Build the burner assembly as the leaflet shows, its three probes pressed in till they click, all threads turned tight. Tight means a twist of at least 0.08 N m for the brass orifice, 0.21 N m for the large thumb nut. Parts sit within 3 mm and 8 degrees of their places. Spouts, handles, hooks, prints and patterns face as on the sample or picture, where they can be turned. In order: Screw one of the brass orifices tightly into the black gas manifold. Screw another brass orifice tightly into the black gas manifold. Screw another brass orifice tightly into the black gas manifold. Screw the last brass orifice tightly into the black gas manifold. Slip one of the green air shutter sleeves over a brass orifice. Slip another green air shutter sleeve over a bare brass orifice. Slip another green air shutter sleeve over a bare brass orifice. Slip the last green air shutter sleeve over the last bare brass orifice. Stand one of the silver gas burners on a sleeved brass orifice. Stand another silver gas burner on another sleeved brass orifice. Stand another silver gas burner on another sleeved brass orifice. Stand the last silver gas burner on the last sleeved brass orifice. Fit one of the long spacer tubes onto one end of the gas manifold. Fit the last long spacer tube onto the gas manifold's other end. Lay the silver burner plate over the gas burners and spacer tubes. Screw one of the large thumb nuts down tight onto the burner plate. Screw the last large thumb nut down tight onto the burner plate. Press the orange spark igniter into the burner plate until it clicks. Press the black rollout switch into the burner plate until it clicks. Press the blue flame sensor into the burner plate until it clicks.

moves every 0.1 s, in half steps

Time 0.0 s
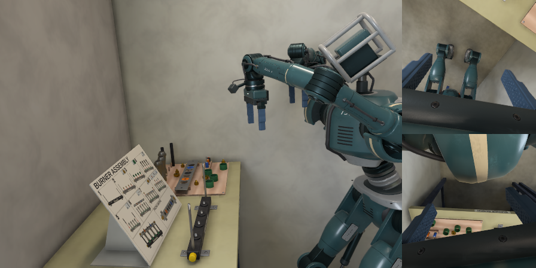C513 R597567625500600500517500401110e634527689 L543571562500600500482500598110e582531500

hold
R500496500 L500496500
R500486500e500486500 L500486500e500486500
R500472500e500470500 L500472500e500470500
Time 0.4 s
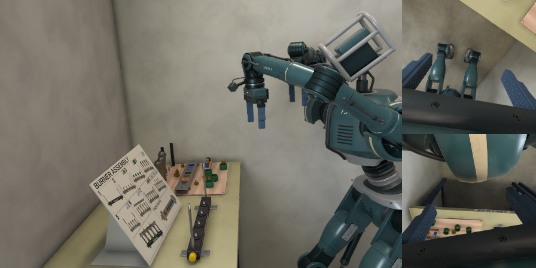C513 R597564625500600500517500401110e634526689 L543568562500600500482500598110e582530500

R500460500e500460500 L500460500e500460500
R500452500e500456498 L500452500e502456502
R500448500e500454498 L500448500e502454502
R500454500e500456500 L500452500e500456500
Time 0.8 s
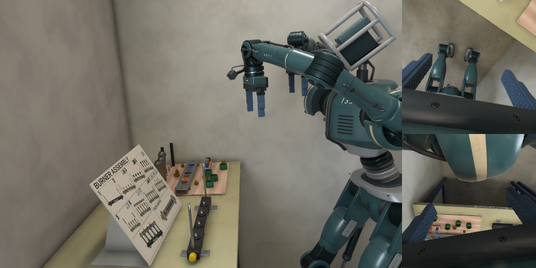C513 R597554625500600500517500401110e634517689 L543558562500600500482500598110e582521500

R500456500e500456500 L500456500e500458500
R500456500e500458500 L500458500e500458500
R500458500e500458500 L500458500e500458500
R500460500e500458500 L500460500e500458500
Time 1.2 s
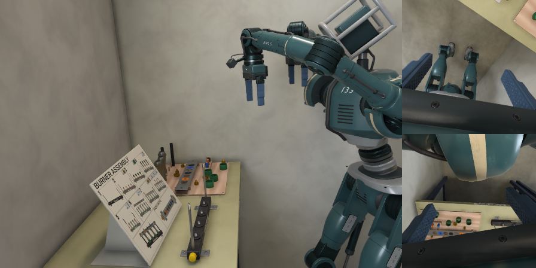C513 R597546625500600500517500401110e634508689 L543550562500600500482500598110e582512500

R500460500e500458500 L500460500e500458500
R500460500e500460500 L500460500e500460500
R500462500e500460500 L500462500e500460500
R500462500e500460500 L500462500e500460500
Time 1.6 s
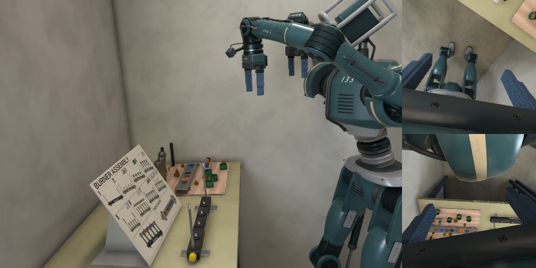C513 R597536625500600500517500401110e634499689 L543540562500600500482500598110e582503500

R500466500e500462502 L500464500e498462498
R500476500e497466503 L500474500e497468495
R500488500 Le498482498
hold
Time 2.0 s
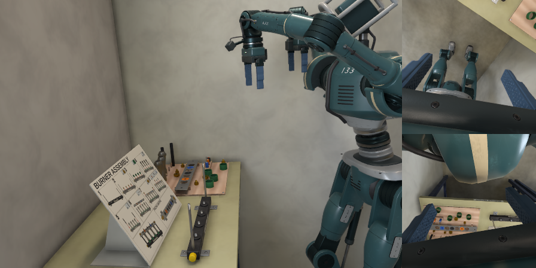C513 R597532625500600500517500401110e634493689 L543536562500600500482500598110e582496500

R500500500
hold
hold
B501500500
B507498504
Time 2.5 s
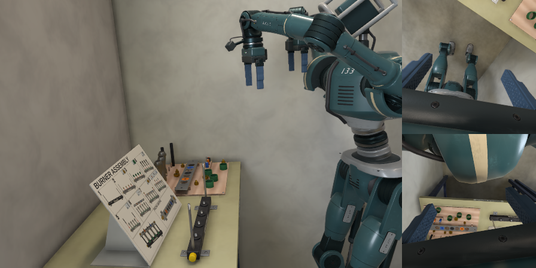C513 R597532625500600500517500401110e634493689 L543536562500600500482500598110e582496500

B519495512
B533491520
B545488527
B553486532
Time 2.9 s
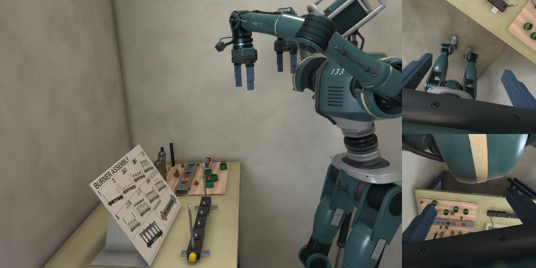C513 R582532624500600500522500402110e615493689 L531536557499600500477500597110e573496498

B558484536
B560484537
B558485535
B553487532
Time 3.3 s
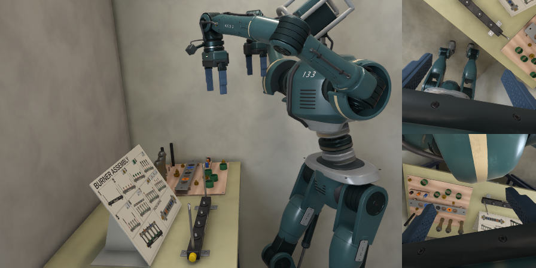C513 R550532618500600500532500405110e577493687 L507536547500600500466500594110e556496492

B545488527
B533491520
B519495512
hold
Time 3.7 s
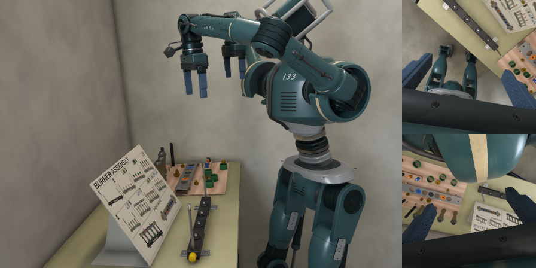C513 R532532613501600500538500408110e554493683 L493536539500600500460500592110e545496487

hold
hold
hold
hold
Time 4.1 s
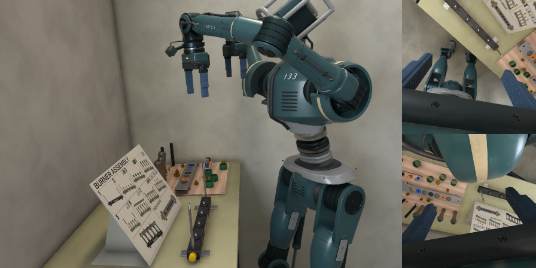C513 R533532613500600500538500408110e555493683 L494536539500600500460500592110e546496487

hold
hold
hold
hold
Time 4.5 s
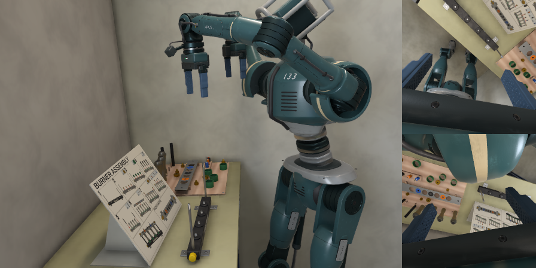C513 R533532613500600500538500408110e555493683 L494536539500600500460500592110e546496487

hold
R500500500500502500500
R497500503498504500500
R493498505496508501500
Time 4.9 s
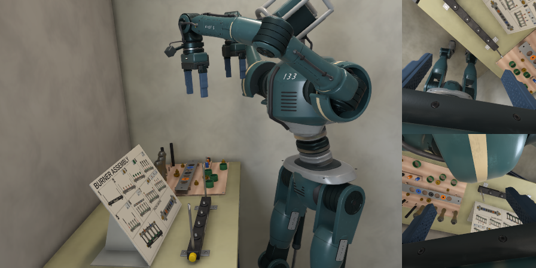C513 R532532613500600500537500407110e554493684 L494536539500600500460500592110e545496487

R488498508494512501500
R486498509494514501500e508514512
R481500510492518500500e512518513
R479500514489522502500e509524516
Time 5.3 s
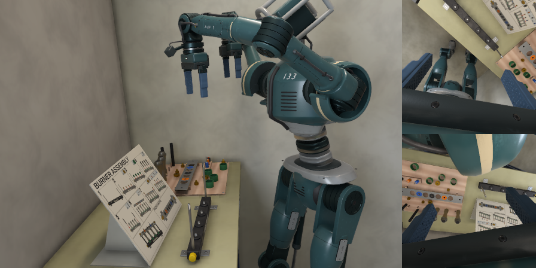C513 R529532615499600495527495404110e555497686 L494536539500600500460500592110e545496487

R476500515488524499500e506530520
R473502519488528499500e504532519
R471504520486530499500e504538521
R471506522484532497500
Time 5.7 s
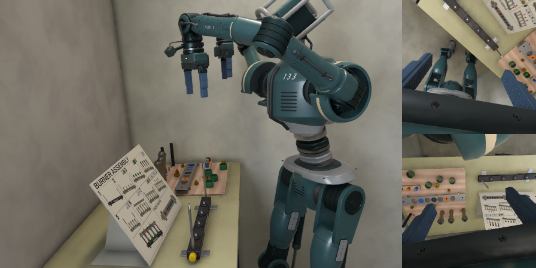C513 R524532619498599485507485401110e556504691 L494536539500600500460500592110e545496487

R469508522485532495500
R464512523485532495500
R463516521485534493500e492548519
R463520521486534491500e488548516
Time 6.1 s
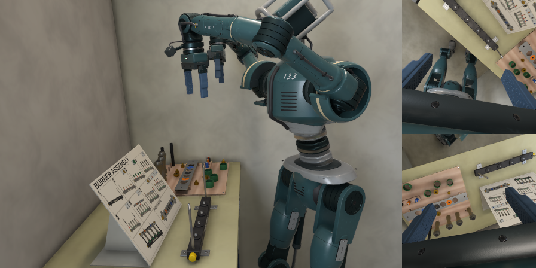C513 R516534624497596473482473405110e555514695 L494536539500600500460500592110e545496487

R461524518486534489500e483548513
R462526514486534487500e479550512
R461530510489532485500e471552510
R459534508491530486500e468548505
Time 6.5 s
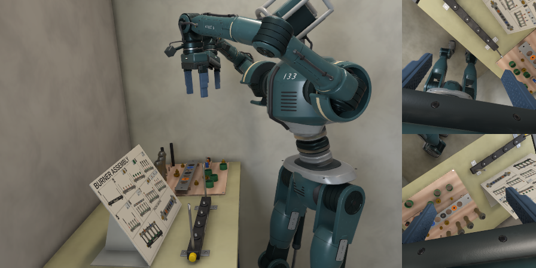C513 R508540627499593464457467416110e550525697 L494536539500600500460500592110e545496487

R458538503493530484500e465546503
R462538498495528485500e462540498
R462538494498526483500e458536495
R463540490501526484500e455530492
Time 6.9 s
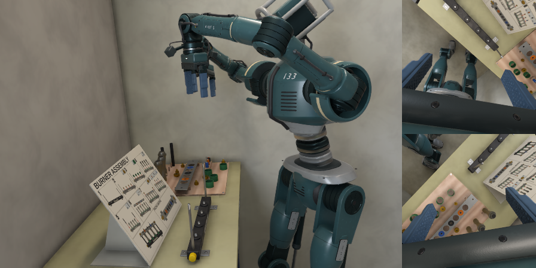C513 R500548627502591460436470429110e543534697 L494536539500600500460500592110e545496487

R462540488505524485500e455524492
R465538484507522487500e455516490
R467538485509522488500e455512488
R468536485511522488500e458508487
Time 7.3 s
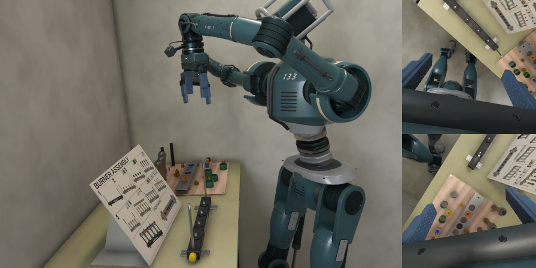C513 R492556624506593463422481440110e533538695 L494536539500600500460500592110e545496487

R468534485512522490500e458502487
R470532487516522493500
R472528490517520496500
R475526493517520496500e467492485
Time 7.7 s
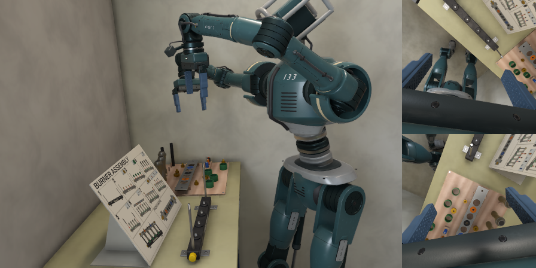C513 R486563621506596472413492452110e524538691 L494536539500600500460500592110e546497487

R474524496517520498500e471492483
R476522499516518499500e478480487 Le500498498
R477518501518518502500e485476486
R476516505520520502500e481472486
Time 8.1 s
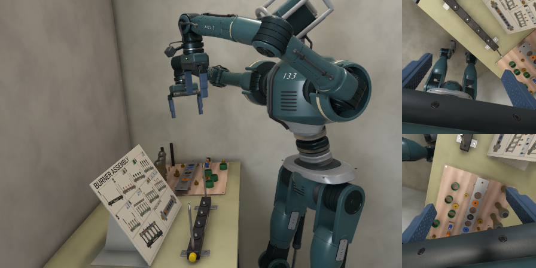C513 R481568620505598482408498462110e519536688 L494536539500600500460500592110e545496487

R476516509522522503500e481474486
R479510510516516503500e488478489
R486508509512512503500e492484492
R488506510512512503500e493486494
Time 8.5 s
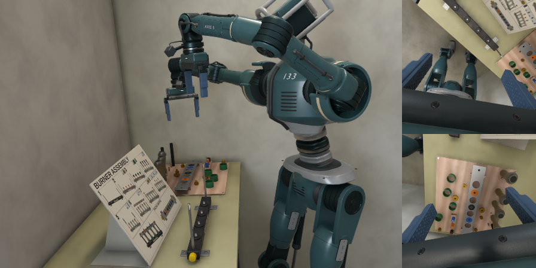C513 R477570622502600494403500474110e516531686 L494536539500600500460500592110e546496487

R488506508510510502500e493490494
R491504504507508504500e495492495
R493502505e498494498
R497500503502502500500
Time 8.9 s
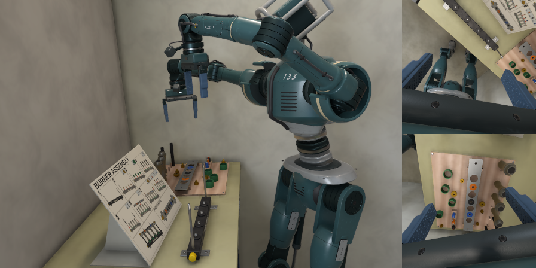C513 R475572623500600499402500480110e515529685 L494536539500600500460500592110e545496487

hold
hold
hold
R502512502500494500460 L508500492
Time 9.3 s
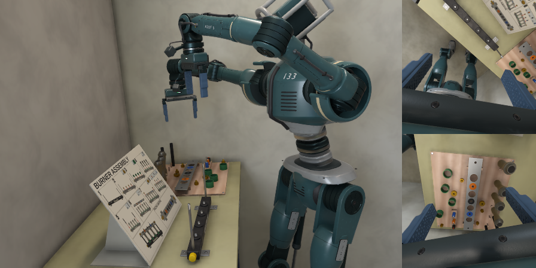C513 R474572624500600500402500480110e515529685 L494536539500600500460500592110e545496487

R503524505500486500460 L521500478
R504542509500476500460 L540500458
R505556513502468500460 L556498441
R509568516502460500460 L564498432
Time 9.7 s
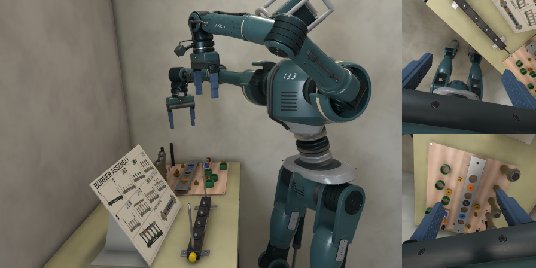C513 R476582626500600500408500461077e517532687 L503536529499600500460500592110e551496477

R508572518500456500460 L566500430e562504430
R508578520500454500463 L569500429e568506433
R508578520500452500500 L569498429e569512435
R510578519500452500500 L567498429e568516439
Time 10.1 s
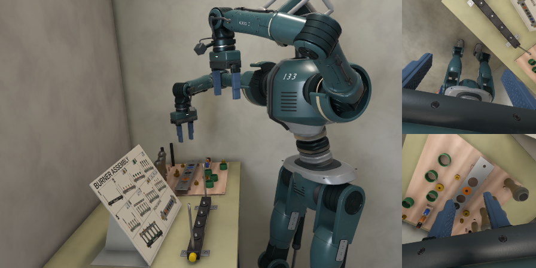C513 R477598630500600500427500432041e521538690 L518536514499600500460500592110e566498462

R510580519500452500500 L567500429e572520444
R508580518500452498500 L567500429
R508580520500454498500 L567500429
R508580520500454500500 L567500429
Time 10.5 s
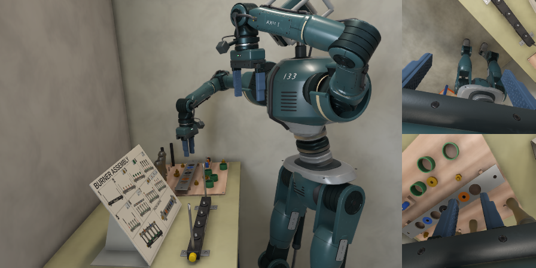C513 R479616634500600500454500411036e523540691 L532536498499600500460500592110e582504451

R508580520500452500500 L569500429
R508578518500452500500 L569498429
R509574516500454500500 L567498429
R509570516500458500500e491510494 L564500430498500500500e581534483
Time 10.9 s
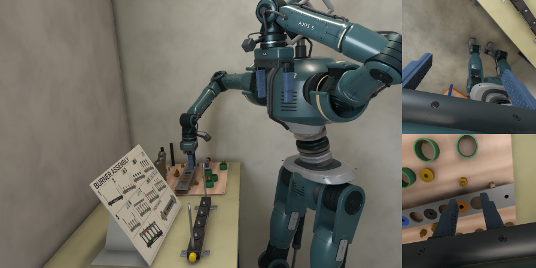C513 R481632638500600500487500401036e522541690 L547536483499600500460500592110e599513443

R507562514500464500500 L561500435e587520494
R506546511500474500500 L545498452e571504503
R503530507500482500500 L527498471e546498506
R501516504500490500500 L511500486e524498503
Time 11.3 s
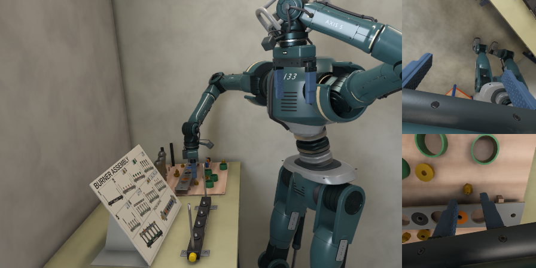C513 R482641640500600500505500400036e519543689 L555536474499600500461500592110e614515443

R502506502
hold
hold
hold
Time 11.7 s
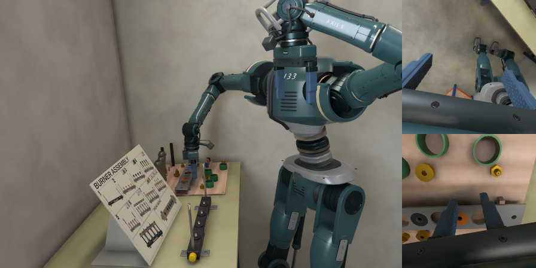C513 R482641640500600500506500400036e519543688 L556536474500600500461500592110e614515443

R506498489500496500500 L500500500
R514498474498490500500
R526498455498482500500
R533496444498478500500
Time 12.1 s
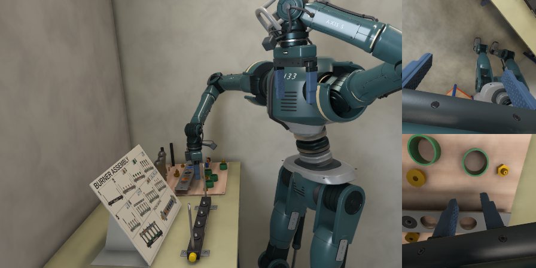C513 R487641633500600499515499401036e518543687 L556536474500600500460500592110e614515443

R529496451500482500500
R520498465500488500500
R510500484
R503500495
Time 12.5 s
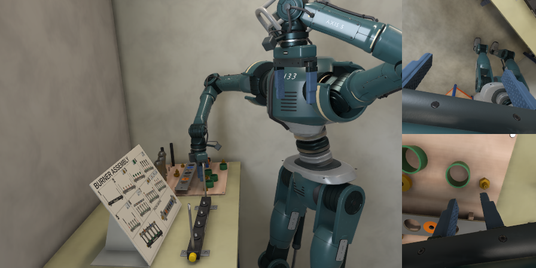C513 R490640627500600499522499403036e514543685 L556536474500600500460500592110e614515443

hold
hold
R501500496500488500500
R504500493500474500500
R509500486500456498500
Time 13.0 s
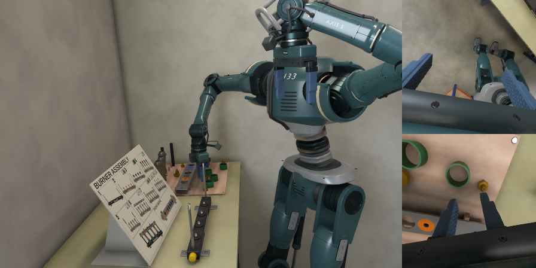C513 R491640626500600499535499406036e513544684 L556536474500600500460500592110e614515443

R512500480500440498500
R513500476500432500500
R513500476500436500500
R510500482500450500500
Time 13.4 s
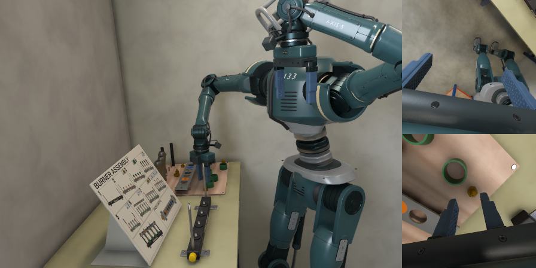C513 R494640621501600499573499432036e510544682 L556536474500600500460500592110e614515443

R506500489500466500500
R503500495500484500500
R502500498
hold
hold
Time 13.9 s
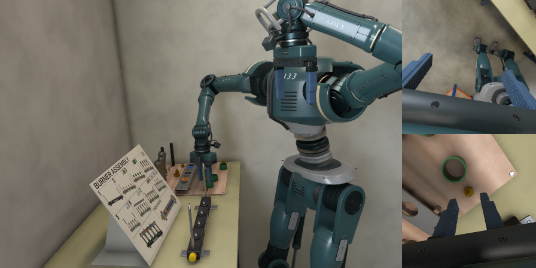C513 R494640620500600499580499441036e509544681 L556536474500600500460500592110e614515443

R500510500
R500522502498500498500
R500534500
R498540500500500500500
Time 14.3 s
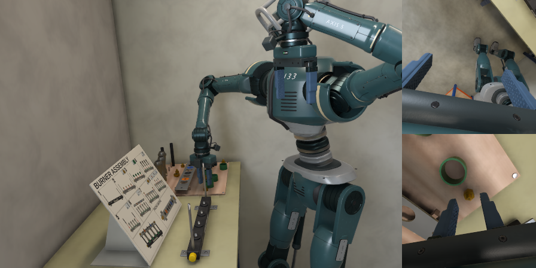C513 R494644620501600498580498440036e508545680 L556536474500600500460500592110e614515443

R500534500
R500524500
R500514500
R500508500
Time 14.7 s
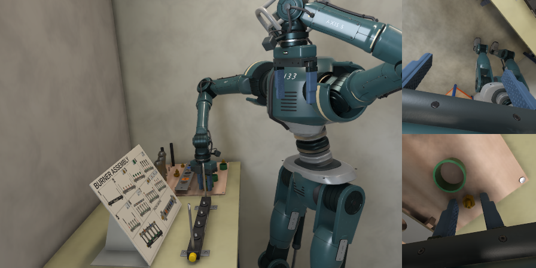C513 R494650620501600499580498440036e505547677 L556536474500600500460500592110e614515443

hold
hold
R500500500500500500465
hold
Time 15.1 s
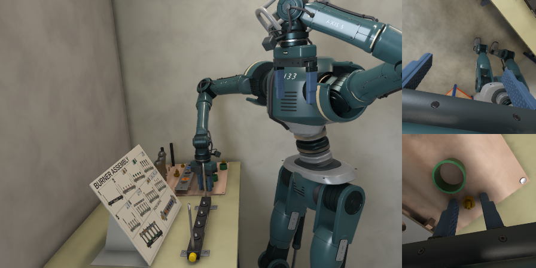C513 R494651620501600499580498440031e505548677 L556536474500600500460500592110e614515443

hold
hold
hold
hold
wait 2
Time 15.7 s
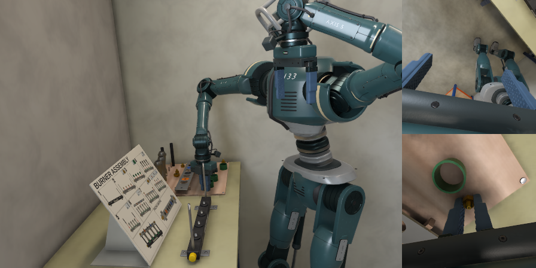C513 R494651620501600499580498440016e505548677 L556536474500600500460500592110e614515443

R500484500
R500466500
R498442489
R499422477
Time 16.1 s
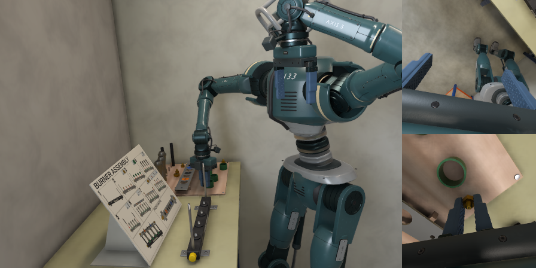C513 R494644620501600498580498441016e507545680 L556536474500600500460500592110e614515443

R498412461
R497412448
R497414440
R497414438
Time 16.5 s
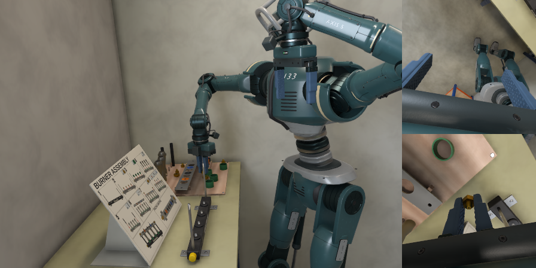C513 R493625609501600499580498441016e505541678 L556536474500600500460500592110e614515443

R497414438e465468464
R497414438
R495424438
R496438434
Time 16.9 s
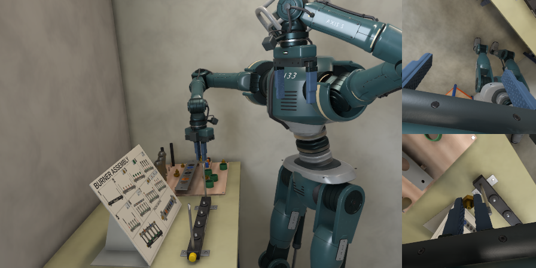C513 R493607596501600499581498441016e498535669 L556536474500600500460500592110e614515443

R496464425
R497492418e454482420
R497524420
R494548425
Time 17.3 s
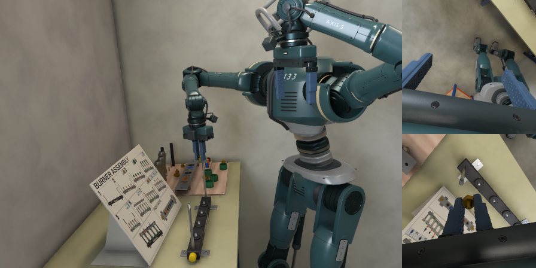C513 R492603582501600499581498441016e488532653 L556536474500600500460500592110e614515443

R495566427
R495572427
R498574426
R498574426
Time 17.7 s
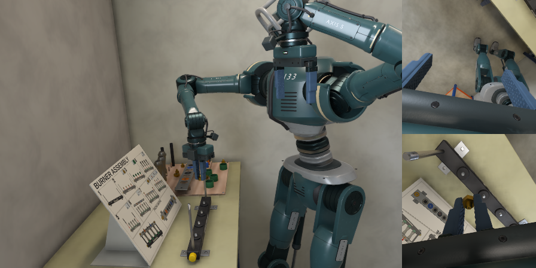C513 R491619564502600500581498441016e482539634 L556536474500600500460500592110e614515443

R497572428
R496566436
R497550458
R498534481
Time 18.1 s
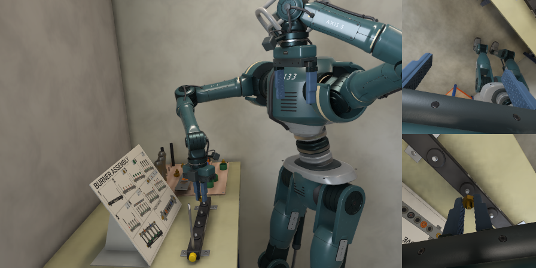C513 R490633551502600500581498441016e482548620 L556536474500600500460500592110e614515443

R499518496
R500508500
hold
hold
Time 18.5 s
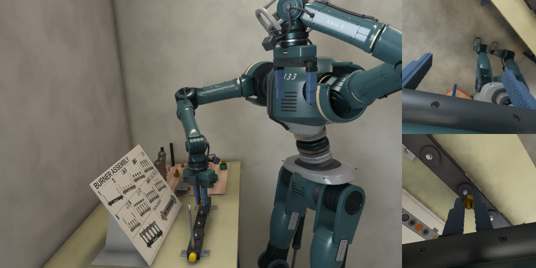C513 R490635551501600499581498441016e482550619 L556536474500600500460500592110e614515443

hold
R495508505
R492518508
R494528507
R499532504
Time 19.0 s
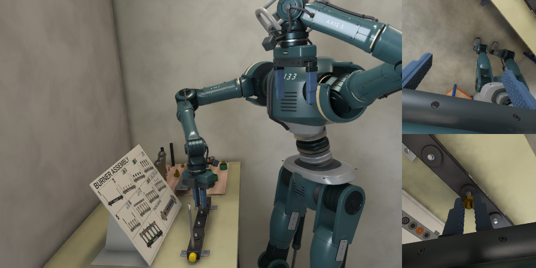C513 R489639552501600499580498441016e482552619 L556536474500600500460500592110e614515443

R502526500
R500516500
R500508500
hold
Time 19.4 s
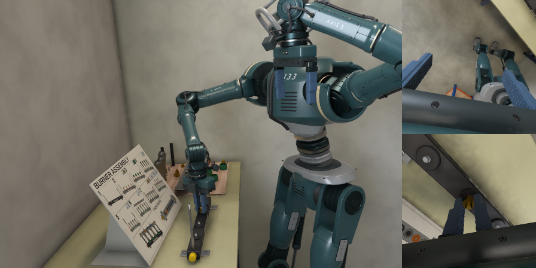C513 R489642552501600499580498441016e482554619 L556536474500600500460500592110e614515443

hold
R500502500500542500500e500498500
R500500500500586500500
R500500500500604500500
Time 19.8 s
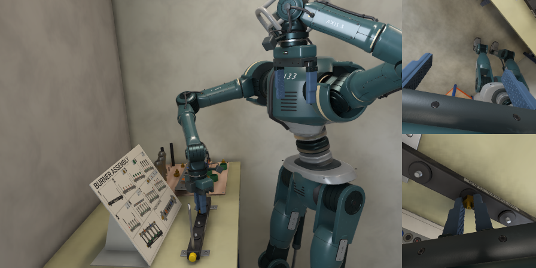C513 R489642552501600499551499414016e482554619 L556536474500600500460500592110e614515443

R500500500500604500500
R500500500500604500500
R500500500500606500500
R500500500500606500500
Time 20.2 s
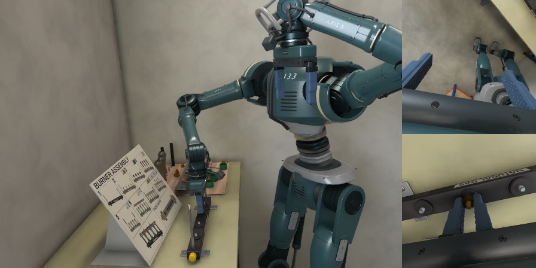C513 R489642552501600499476499403016e483557621 L556536474500600500460500592110e614515443

R500500500500606500500
R500500500500604498500e502508502
R500500500500604498500
R500500500502604500500
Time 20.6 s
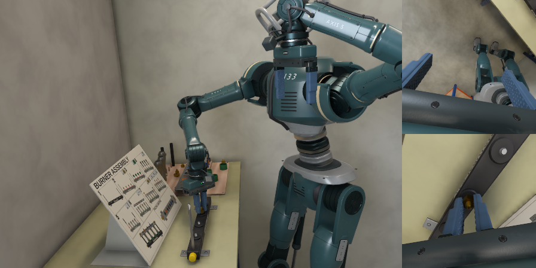C513 R489642552501600499415501447016e484559622 L556536474500600500460500592110e614515443

R500500500502606500500
R500500500500606500500
R500500500500606500500
R500500500500604500500
